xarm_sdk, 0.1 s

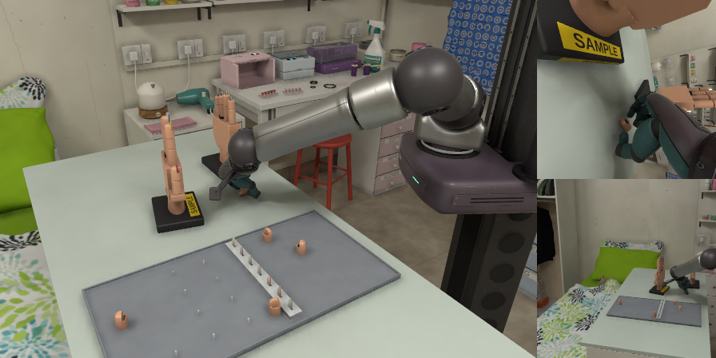R 530 -15 6, -38 -39 -84, 70 -71 1, 17, tips 17 25 107, 17 69 108, 6 43 74, -10 40 65, -22 39 59. Base. Camera 503 921 528, -3 -89 -46, -100 3 0
arm.set_servo_cartesian([529.5, -14.9, 6.2, 179.3, 32.8, 44.3])
arm.set_gripper_position(148)
arm.move_thumb(16.6, 24.7, 106.9)
arm.move_index(17.0, 69.5, 107.9)
arm.move_middle(6.2, 43.4, 74.0)
arm.move_ring(-9.8, 40.1, 65.0)
arm.move_little(-21.6, 39.2, 59.5)
base.move(0.0, 0.0, 0.0)

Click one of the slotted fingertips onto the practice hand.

arm.set_servo_cartesian([528.5, -15.9, 7.7, 179.6, 44.9, 44.5])
arm.move_thumb(16.5, 24.6, 106.8)
arm.move_index(16.9, 70.1, 107.9)
arm.move_middle(6.2, 43.2, 73.9)
arm.move_ring(-9.8, 40.2, 65.8)
arm.move_little(-21.3, 39.2, 58.9)
